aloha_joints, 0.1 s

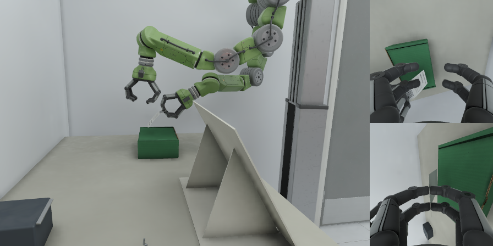R joints -49 -11 27 77 124 54 36, 520 126 173, 83 22 -52, -50 -14 -86, 0, tips 18 -8 129, 18 3 129, -18 4 129, -18 -8 130. L joints 7 6 43 62 136 130 -48, 582 242 227, 15 -4 -99, 99 8 15, 44, tips 18 30 130, 18 -30 130, -18 -29 130, -18 30 131. Torso joints 840. Base. Camera 253 1304 364, 14 -97 -20, -99 -14 1
[0.113, 0.111, 0.752, 1.088, 2.376, 2.269, -0.836, 0.35, 0.018, 0.030, 0.130, 0.018, -0.030, 0.130, -0.018, -0.029, 0.130, -0.018, 0.030, 0.131, -0.857, -0.194, 0.465, 1.337, 2.166, 0.945, 0.629, 0.00, 0.018, -0.008, 0.129, 0.018, 0.003, 0.129, -0.018, 0.004, 0.129, -0.018, -0.008, 0.130, 0.840, 0.000, 0.000, 0.000]

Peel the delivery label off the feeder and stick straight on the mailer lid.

[0.027, 0.286, 0.548, 0.968, 2.452, 2.087, -0.575, 0.35, 0.018, 0.029, 0.131, 0.018, -0.030, 0.130, -0.018, -0.030, 0.130, -0.018, 0.030, 0.131, -0.854, -0.151, 0.398, 1.279, 2.122, 0.852, 0.745, 0.00, 0.018, 0.004, 0.120, 0.018, -0.012, 0.118, -0.018, -0.011, 0.121, -0.018, 0.015, 0.109, 0.840, 0.000, 0.000, 0.000]
